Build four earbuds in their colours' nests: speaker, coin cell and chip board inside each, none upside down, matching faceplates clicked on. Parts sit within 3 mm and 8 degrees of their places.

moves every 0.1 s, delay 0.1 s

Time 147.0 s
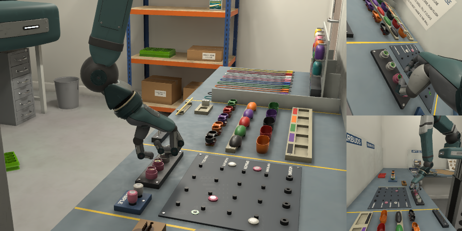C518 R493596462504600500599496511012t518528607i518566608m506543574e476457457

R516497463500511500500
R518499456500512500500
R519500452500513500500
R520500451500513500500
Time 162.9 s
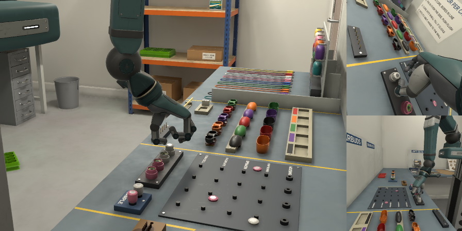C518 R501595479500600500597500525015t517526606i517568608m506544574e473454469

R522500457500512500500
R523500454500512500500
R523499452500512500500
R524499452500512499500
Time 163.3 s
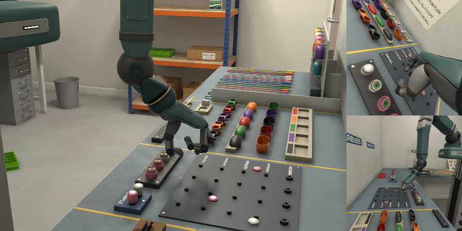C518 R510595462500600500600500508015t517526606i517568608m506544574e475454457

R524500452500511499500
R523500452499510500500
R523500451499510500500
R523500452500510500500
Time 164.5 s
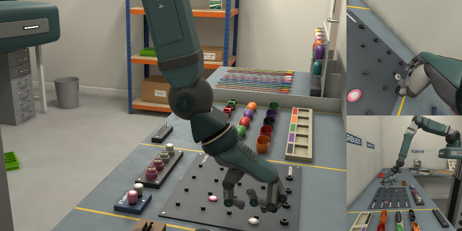C518 R536599412500600500596500472015t517526606i517568608m506544574e476464425

hold
hold
hold
R501503501
R502507502
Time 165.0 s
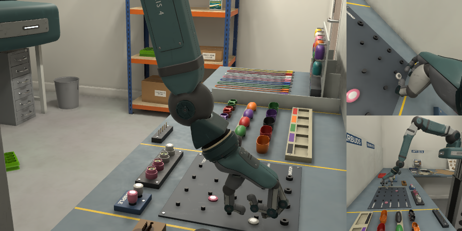C518 R536601411500600500596500472015t517526606i517568608m506544574e476466425

R502508502
R501507501
R500505500
R501503500
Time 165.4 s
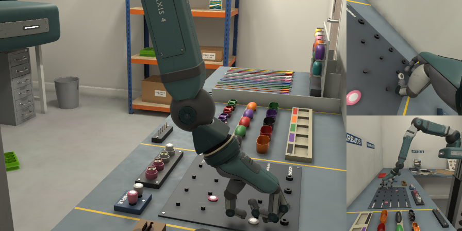C518 R536604412500600500596500472015t517526606i517568608m506544574e477469425

R501502500
hold
R499500500
Rt501505500i501495500
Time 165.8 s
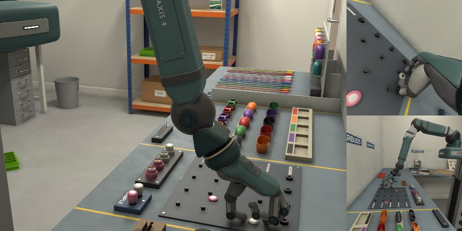C518 R537605412500600500596500472015t517526606i517568608m506544574e477470425

hold
Ri501495500
Ri500495500
Rt500501500i500495500
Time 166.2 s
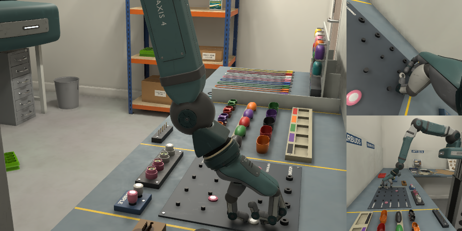C518 R537605412500600500596500472008t518531607i518564608m506544574e477470425

Rt500502500i500495500
Rt500501500i500499500
Rt500501499i500498499
Rt500503497i501496497m500500497
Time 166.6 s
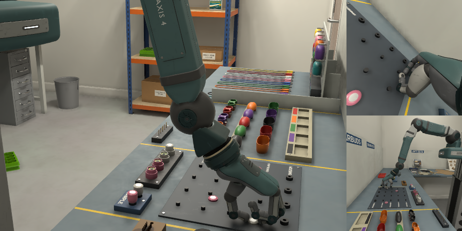C518 R537605412500600500596500472006t518531607i518560608m506544574e477470425

Rt500504497i501495497
Rm500500497
Rt500505498i501492497m500500497
Rm500500497
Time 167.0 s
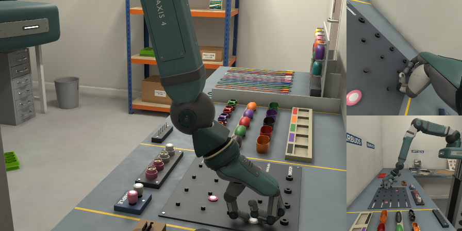C518 R537605412500600500596500472005t518532606i518561608m506544571e477470425

Rm500500497
hold
R500499500t501507496i502491495m500500497
R500495500t501513493i503486492m500500497
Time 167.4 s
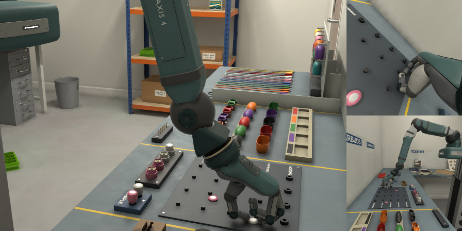C518 R537605412500600500596500472005t518532607i518560609m506544567e477470425

R500488501t502518490i504483489
R497480504500499500500i503482489m500501498
R493476510500498500500t502519489i503482488m500501498
R485481523500496500500
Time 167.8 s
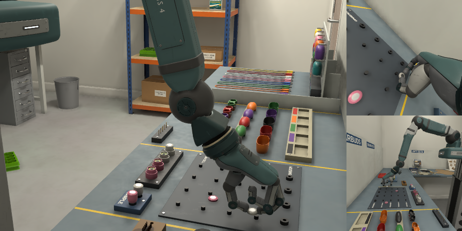C518 R536598413500600500596500473006t518532607i518560609m506544564e476465425

R476489535500494500500
R472496541500492500500
R471499543500492500500
R471501544500492501500
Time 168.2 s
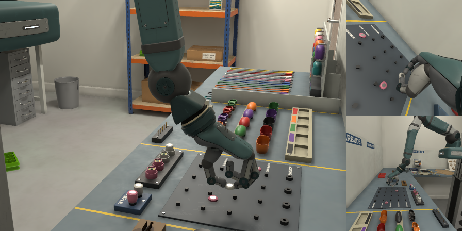C518 R526594427501600500598499482006t518532607i518560609m506545563e475457432

R471500545500491501500
R471500545500490500500
R471500545500490500500
R471500545501490500500
